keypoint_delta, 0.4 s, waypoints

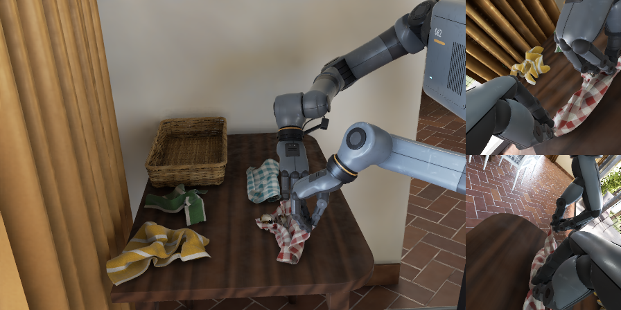R 137 558 1012, 0 100 0, -5 0 -100, 0, tips 16 34 123, 23 46 123, 6 46 123, -13 47 121. L 144 543 878, 0 100 1, 98 0 -19, 0, tips 16 -39 124, 24 -50 125, 6 -48 125, -13 -48 121. Base. Camera 648, -2 40 92, 100 4 0

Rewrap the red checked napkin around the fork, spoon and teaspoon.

R564530506t503517495i499490496m500496498r500501499 L572537502500500499500500499t503478491i499513494m500507496r500499500 B500500500
